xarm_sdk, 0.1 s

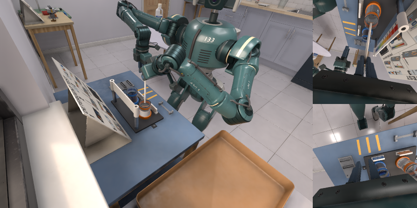R 336 -174 146, 0 0 -100, 9 100 0, 22. L 455 -2 246, -7 -71 -70, 100 -9 -1, 7. Base. Camera 818 429 599, -53 -52 -67, -74 67 7
right.set_servo_cartesian([335.6, -173.8, 145.7, -179.8, -0.1, 174.7])
right.set_gripper_position(174)
left.set_servo_cartesian([455.4, -2.0, 246.1, -179.6, 45.2, 85.1])
left.set_gripper_position(53)
base.move(0.0, 0.0, 0.0)

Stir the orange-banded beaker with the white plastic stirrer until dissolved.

right.set_servo_cartesian([335.5, -173.5, 145.4, -179.8, -0.1, 174.7])
left.set_servo_cartesian([455.3, -2.0, 216.1, -179.8, 45.3, 85.0])
left.set_gripper_position(0)
base.move(-0.2, 0.1, 0.0)
